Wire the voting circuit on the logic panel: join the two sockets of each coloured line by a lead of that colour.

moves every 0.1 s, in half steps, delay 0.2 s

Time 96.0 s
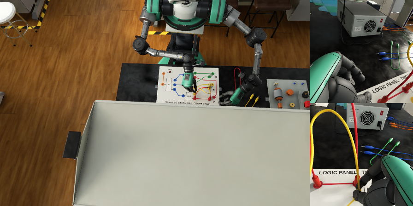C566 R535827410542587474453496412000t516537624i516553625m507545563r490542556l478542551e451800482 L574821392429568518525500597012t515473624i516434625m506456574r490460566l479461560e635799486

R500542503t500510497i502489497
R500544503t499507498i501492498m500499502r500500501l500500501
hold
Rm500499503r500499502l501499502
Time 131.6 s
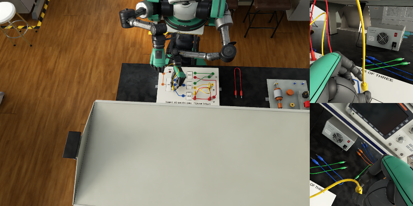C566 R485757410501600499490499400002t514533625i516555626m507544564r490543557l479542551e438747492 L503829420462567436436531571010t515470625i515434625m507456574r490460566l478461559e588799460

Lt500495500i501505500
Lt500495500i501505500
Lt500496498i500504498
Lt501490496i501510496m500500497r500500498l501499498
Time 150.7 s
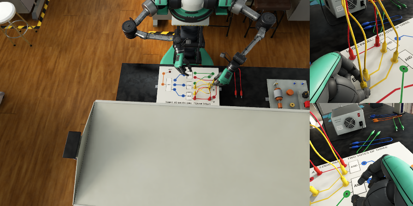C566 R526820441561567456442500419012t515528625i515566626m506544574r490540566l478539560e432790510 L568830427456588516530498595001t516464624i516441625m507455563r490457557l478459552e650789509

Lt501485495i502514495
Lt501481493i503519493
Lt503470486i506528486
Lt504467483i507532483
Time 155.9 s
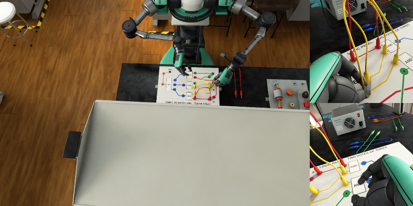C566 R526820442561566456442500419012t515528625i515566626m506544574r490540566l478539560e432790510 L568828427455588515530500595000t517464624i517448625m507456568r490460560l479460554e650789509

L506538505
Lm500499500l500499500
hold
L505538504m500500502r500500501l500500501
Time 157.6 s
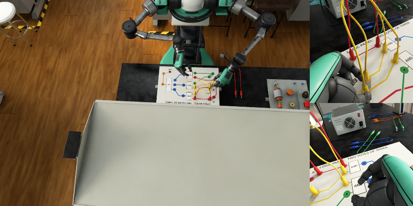C566 R526820441561567456442500419012t515528625i515566626m506544574r490540566l478539560e432790510 L568829427456588516530498595012t515472624i515434625m507456574r490459565l478460558e649789508

R466490498503496512500 L504496498
R438482497505492519500 L507494498
R417476496506488528500 L507494498
R397470495508486535500e453456557 L510494497l501500500
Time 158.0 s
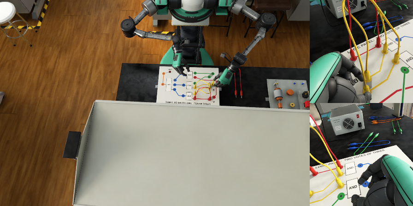C566 R521819441557571459443498418012t515528625i515566626m506544574r490540566l478539560e430789512 L569828426456588516530498595012t515473624i515434625m507456574r490460566l478461559e649789508

R384468495509484540500t500498500i500502500e456454562 L510492497t500503500i500496500
R378466493511484541500t500495500i500505500e460460563 L512490497t500504500i500495500
R378468493509482543500 L514490496
R378466493509482543500 L514492496
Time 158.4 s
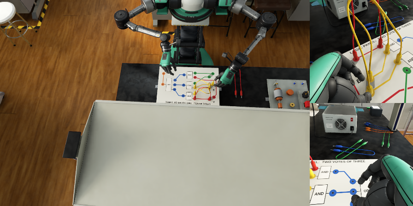C566 R498814441541585468454489412013t515527625i515567626m506544574r490540566l478539560e420781523 L571827426456588516530498595015t515474624i515432625m507456574r490460566l479461559e650789509

R380468494509484540500 L512492497
R391470496509486537500 L510492497
R407476495507486533500 L510494497
R431482497506490525500 L507496498
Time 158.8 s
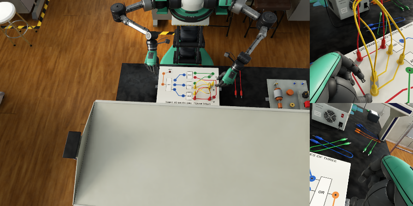C566 R472807440518596478468484406019t515523625i515570626m506544574r490540566l478539560e414776535 L574825425456588516530498595019t515476624i515429625m507456574r490460566l479461559e650788509

R451488497504494518500 L507496498
R476492499
hold
hold
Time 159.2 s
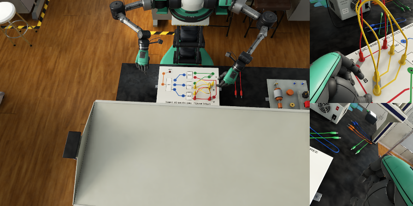C566 R458804439503598482477483404019t515523624i515570626m506544574r490540566l478539560e413775539 L575824424456588516530498595019t515476624i515429625m507456574r490460566l479461559e650788510

hold
B500499503
B499497513
B499494528
B498490543
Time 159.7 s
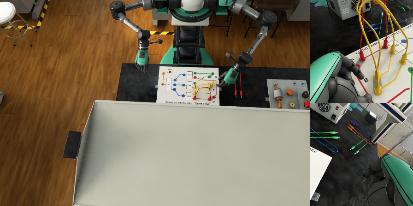C566 R459804439503598482478483404019t515523625i515570626m506544574r490540566l478539560e413775539 L576824425456588516530498596019t515476624i515429625m507456574r490460566l479461559e651788510

B498487556
B497485565
B497484572
B497483575
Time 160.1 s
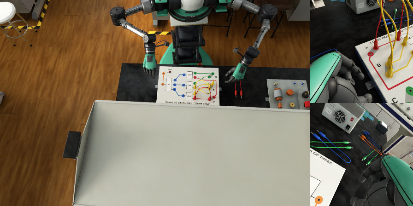C566 R474804431506598483491483402019t515523625i515570626m506544574r490540566l478539560e414775526 L591824432454588510516498599019t515476624i515429625m507456574r490460566l479461559e654788524

B497483575
B498484572
B498486565
B498488555
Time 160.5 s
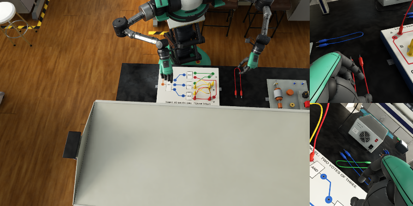C566 R500804422509598484512483402019t515523625i515570626m506544574r490540566l478539560e421775502 L614824448453588500495498600019t515476624i515429625m507456574r490460566l479461559e655788551

R500500500 B498491543
B498493530
B499497514
hold
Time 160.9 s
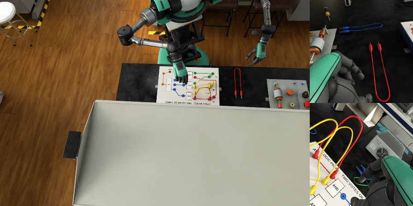C566 R519804419511598486527483405019t515523625i515570626m506544574r490540566l478539560e430775485 L628824462454588493480498598019t515476624i515429625m507456574r490460566l479461559e653788572

hold
hold
hold
hold
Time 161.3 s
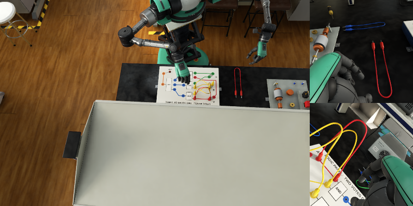C566 R520804418511598486528483405019t515523625i515570626m506544574r490540566l478539560e431775483 L629824464454588492479498598019t515476624i515429625m507456574r490460566l479461559e652788575

R491506485499498504500t500506500i499494500 L497500495500498500500
R482514468497496510500t500505499i500495499l500500499 L494504485500494500500
R468524447494492518500t501509498i501491498m500499498r500500498l501500498 L490506477499490502500
R457530428491490524500t500501500i500498500m500499501r500499500l501500500 L486508469499488502500
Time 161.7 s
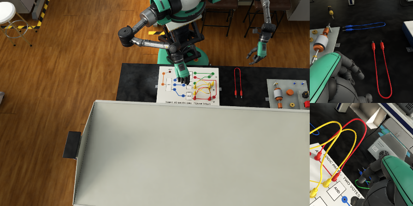C566 R519804416509599486529483406015t515526625i515568626m506544574r490540566l478539560e431775483 L629824463454588491478498597019t515476624i515429625m507456574r490460566l479461559e652788575

R445538411491488531500t500503500i500496500m500499500r500500499l501500500 L483510461497484500500
R440544399490486533500t500505499i500493499m500500498r500501498l500500498 L479512453497480500500
R436548394488486534500t500499500i500501500m500501501r500500501l500500501 L476514446499476502500
R435548395487486536500t500497501l500500501e530504478 L473516441498474503500
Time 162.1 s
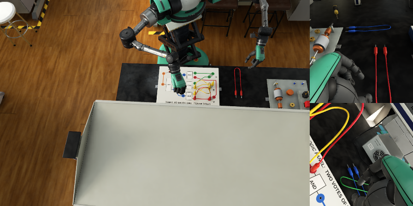C566 R509811400492598480539485409007t515531624i516562625m506543574r490540565l479539559e433777481 L626826455454588486468499595019t515476624i515429625m507456574r490460566l479461559e651789570

R436548396487484536500e534504476 L471516436496474502500
R436546394487484536500e540508475 L473516438496474502500
R435550395487484536500e546514470 L473516443497476500500
R438546395486484534500e555516469 L477512449497478500500
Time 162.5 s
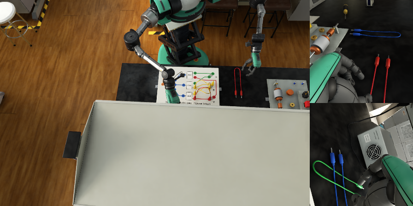C566 R494821378471591471552490415010t515529624i516564625m507544575r490540566l479539559e439778476 L620829442456586476451500587019t515476624i515429625m507456574r490460566l479461559e648790560

R442544406488486531500e561520471 L481510457497482500500
R452540422489490527500e563520475 L484506465497484500500
R470542454492494517500 L489508476499488502500
R489540481 L492506484500492500500
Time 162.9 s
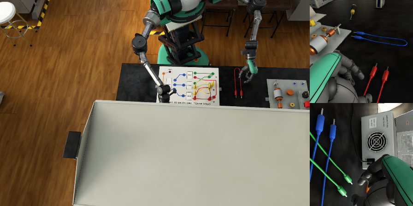C566 R481831357454580461562498421010t515529624i516564625m506544575r490540566l479539559e451781470 L616832431459585468439501579019t515476624i515429625m507456574r490460566l479461559e643792550

R498524496 L496500492
L497498498
hold
hold
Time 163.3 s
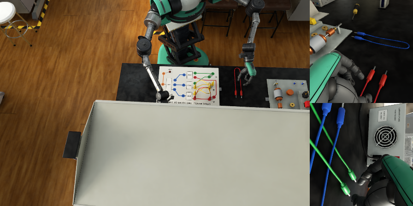C566 R478837353450576459563499423010t515529624i516564625m506544575r490540566l479539559e457785468 L615833428461585466435500576019t515476624i515429625m507456574r490460566l479461559e641793545

hold
R500500500
R500502500
R497510500
R497516500499502502500
R497522500
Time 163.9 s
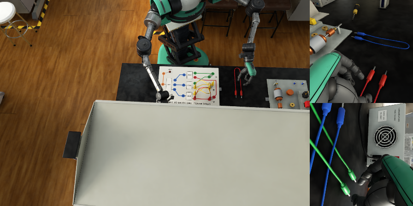C566 R478837352450576458563499423010t515529624i516564625m506544575r490540566l479539559e457785468 L615833428461585466435501576019t515476624i515429625m507456574r490460566l479461559e641793545

R500522500500502500500
R499522502500502500500
R500520500
R499520502
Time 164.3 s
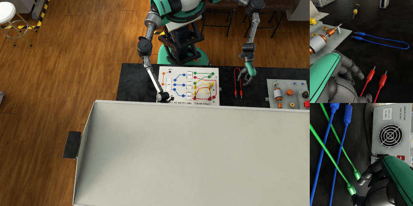C566 R477842352450576459562499422010t515529624i516564625m506544575r490540566l479539559e458787468 L615833428461585466435500576019t515476624i515429625m507456574r490460566l479461559e641793545

R500512500
hold
R500506500
Ri500501500
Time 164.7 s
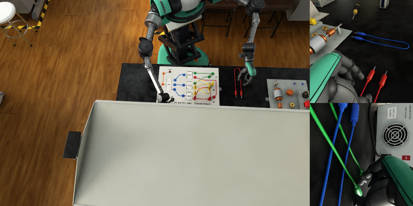C566 R478845352449576459562499422010t515529624i515564625m507544575r490540566l479539559e459789467 L615833428461585466435501576019t515476624i515429625m507456574r490460566l479461559e641793545

hold
R499504502t501506500i500497501
hold
R500502500t501506500i501495500
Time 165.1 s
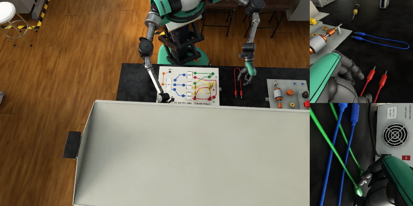C566 R478845352449576459562499422010t514529624i515564625m507544575r490540566l479539559e460789467 L615833428461585466435501576019t515476624i515429625m507456574r490460566l479461559e641793545

Rt500505500i501492500
R497502500t500505500i501492499
R497500500t500505500i501491499
Rt501505498i502492497m500500499r500500499
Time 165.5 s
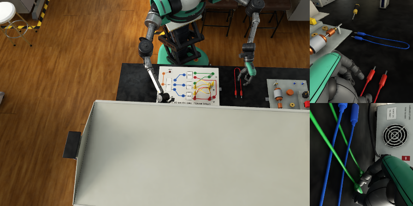C566 R478845352449576458562499422003t515535625i515561626m507544575r490540566l479539559e459789467 L615833428461585466435500576019t515476624i515429625m507456574r490460566l479461559e641793545

R497500500t501510496i502488496m500500497r500500497l500500498
Rt502515494i503485494
R499500502m500500497r500500497l501500497
Rt501510497i502489496m500500497r500500497
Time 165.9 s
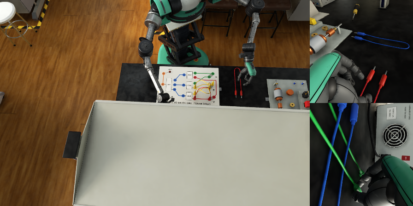C566 R478845352449576459562499422001t515535625i516559626m507544573r490540565l479539559e459789467 L615833428461585466435500576019t515476624i515429625m507456574r490460566l479461559e641793545

Ri502488496m500500497r500500497l501501498
Rt501511496i502486495m500500497r500500497l500500498
R500492500i501487496m500500497r500500497l500500498
R500480500t501513496i502485495m500500497l500500498
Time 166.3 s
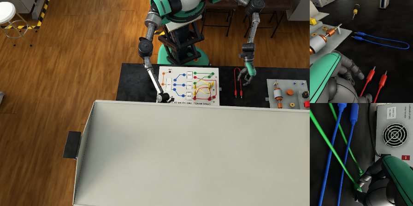C566 R477844352449576459562499422000t515536624i516559626m507544570r490540561l479540556e459789467 L615833428461585466435501576019t515476624i515429625m507456574r490460566l479461559e641793545

R503466500500502497500t501508498i501491497m500500497r500501497l500501498
R507460501499506492500m500500497r500501498l500501498
R514464501500510484500
R522468497499516476500r499502499l500501499
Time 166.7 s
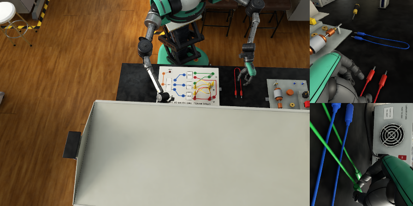C566 R478841352450576459562499421001t515536624i516558626m507544566r490540558l479540553e458787468 L615833428461585466435500576019t515476624i515429625m507456574r490460566l479461559e641793545

R528470497499520469500
R530472498499522466500
R528472499498524468500
R528472499498524468500e508488496
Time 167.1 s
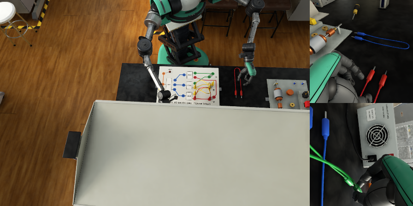C566 R482834352458583463552489415001t515535625i516558626m507544564r490542557l478541552e459785467 L615833428461585466435500576019t515476624i515429625m507456574r490460566l479461559e641793545

R530472498498522468500
R530472498498522468500
R528472499500522467500
R528472499500522467500
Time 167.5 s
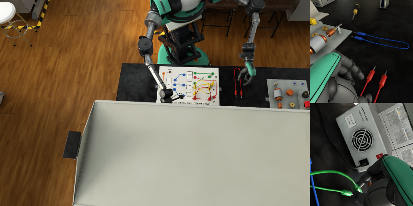C566 R489829352474591468533477408001t515535625i516558626m507544564r490542557l478541551e460783467 L615833428461585466435501576019t515476624i515429625m507456574r490460566l479461559e641793545

R528472499498522468500
R528474499498522468500
R528474499498522468500
R528474499498522468500
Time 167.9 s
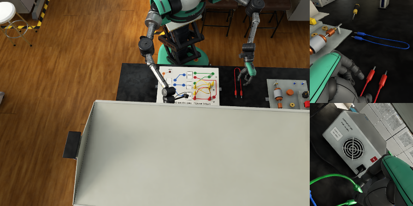C566 R496823352491595470512471405001t515535625i516558626m507544564r490542557l478541551e462783466 L615833428461585466435500576019t515476624i515429625m507456574r490460566l479461559e641793545

R530474501499522466500
R533472500500522467500
R543468503502524468500
R558460505504524470500
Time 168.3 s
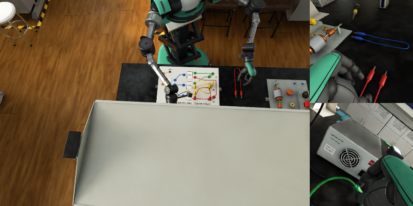C566 R502818351510594468489469405001t515535625i516558626m507544564r490542557l478541551e463782466 L615833428461585466435500576019t515476624i515429625m507456574r490460566l479461559e641793545

R575452508504524472500e547478492
R587448512505524474500t501510497r500501500e563472491
R593442517505522478500e568470495
R591434521504516482500
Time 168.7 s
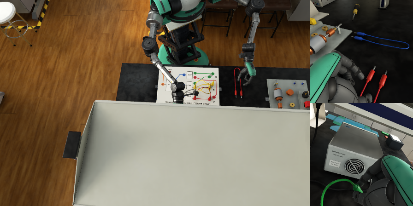C566 R515810352525591467467476409001t515535625i516558626m507544564r490542557l478541551e469780465 L615833428461585466435501576019t515476624i515429625m507456574r490460566l479461559e641793545

R585430524501510486500
R580424528497504488500
R574422535495500491500
R569420542495496493500
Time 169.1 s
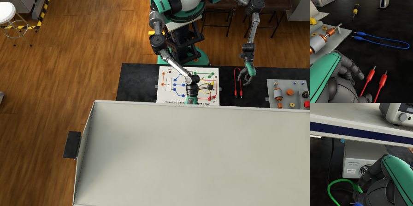C566 R534797356534588466453484413001t515535625i516558626m507544564r490543557l478541551e483774464 L615833428461585466435500576019t515476624i515429625m507456574r490460566l479461559e641793545

R566424549497492498500
R563428560498488499500
R557432570503484500500e495466506
R548438581508482503500
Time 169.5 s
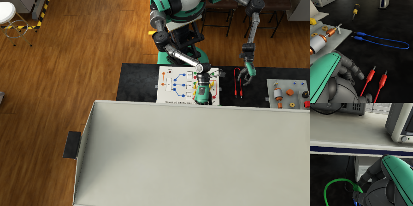C566 R549781364539585464454484413001t515535625i516558626m507544564r490543557l478541551e488768465 L615833428461585466435501576019t515476624i515429625m507456574r490460566l479461559e641793545

R542442586511480506500t502512496i501490497
R541446591513478506500t502513495i502488496m500501499
R541448591515476507500t502515495i502487496r500500499
R541448591514476508500t502516494i503484494
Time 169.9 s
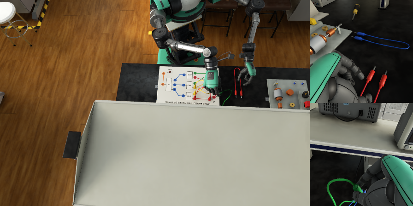C566 R560768381541587472465486407001t515536624i516558626m507544564r490543557l478541551e487762467 L615833428461585466435500576019t515476624i515429625m507456574r490460566l479461559e641793545

R539452589514478508500t502517494i503482494
R539456587512478507500t502518494i503481493
R530480569509482505500i503482493e504482508
R518518545508488503500t502515494i503485494l500500499
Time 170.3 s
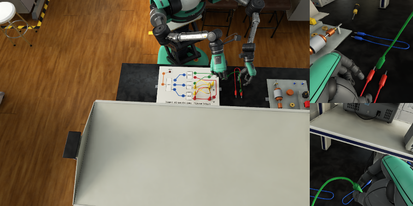C566 R569758400540591487481494402000t516537624i516558626m507545563r490543556l478541551e489756468 L615833428461585466435500576019t515476624i515429625m507456574r490460566l479461559e641793545

R507542521t502514495i503486495 L500500500
R501544506t502512496i502488496m500500499
R500530500t501508497i501491497
R500512500m500499500l501500501
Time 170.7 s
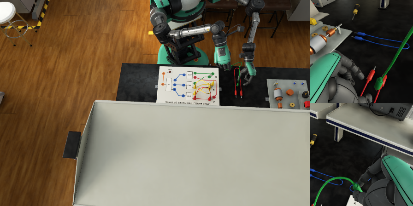C566 R573759411538592495491499400000t516536624i517558626m507545563r490543556l478541551e489756469 L615833428461585466435501576019t515476624i515429625m507456574r490460566l479461559e641793545

Ri501491497
Rr500500501
hold
hold
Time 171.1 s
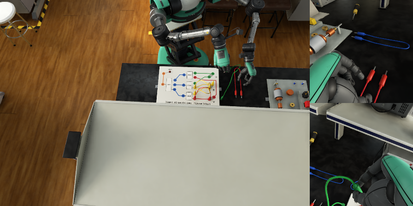C566 R573763411538592495491499400001t516536624i516558626m507545563r490543556l478541551e488758468 L615833428461585466435500576019t515476624i515429625m507456574r490460566l479461559e641793545

hold
hold
hold
hold
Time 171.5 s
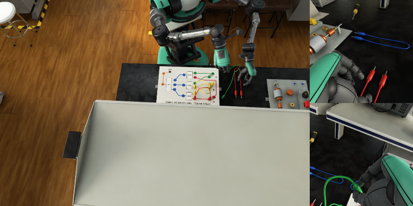C566 R573763411538592495491499400001t516536624i516558626m507544563r490543557l478541551e488758468 L615833428461585466435500576019t515476624i515429625m507456574r490460566l479461559e641793545

hold
hold
hold
hold
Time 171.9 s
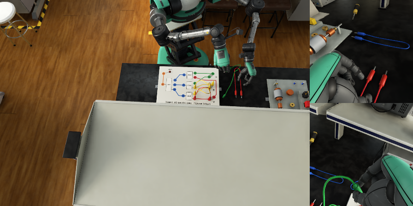C566 R573763411538592495491499400001t516536624i516558626m507544563r490543557l478541551e488758468 L615833428461585466435500576019t515476624i515429625m507456574r490460566l479461559e641793545

hold
hold
hold
hold
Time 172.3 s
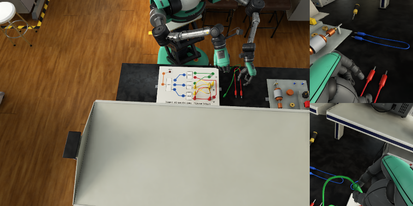C566 R573763411538592495491499400001t516536624i516558626m507544563r490543557l478541551e488758468 L615833428461585466435500576019t515476624i515429625m507456574r490460566l479461559e641793545

hold
hold
hold
hold
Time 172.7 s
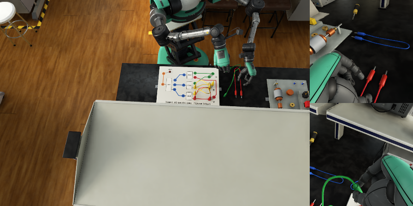C566 R573763411538592495491499400001t516536624i516558626m507544563r490543557l478541551e488758468 L615833428461585466435500576019t515476624i515429625m507456574r490460566l479461559e641793545

hold
hold
Re502508497 L491502495498500503500e502514494
L480504487496500505500
L466512478495500506500
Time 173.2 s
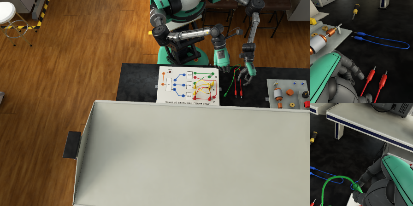C566 R573763411538592495491499400001t516536624i516558626m507544563r490543557l478541551e488758468 L615833428461585466435500576019t515476624i515429625m507456574r490460566l479461559e641793545

L458506469492498507500
L445516467491498511500
L437516460490500513500
L438518459490500513500e464518464
